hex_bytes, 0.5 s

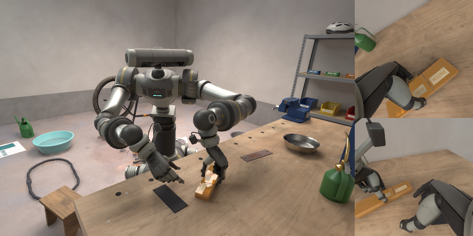R 12 402 565, 67 68 30, 31 12 -94, 38, tips 13 5 104, 13 73 105, 5 37 63, -8 34 55, -18 33 50. L 125 421 573, -27 96 2, -86 -25 45, 26, tips 14 -12 105, 12 -64 105, 5 -37 59, -8 -34 53, -18 -33 48. Camera 444, 1 34 94, 100 -2 0

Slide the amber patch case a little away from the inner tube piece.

8008008008008008008768008008008008008008008008008008008008008008007828148007A073AB07EA17F785081A7FE7B581C8007FF7DE8027F67D97F47F27EB
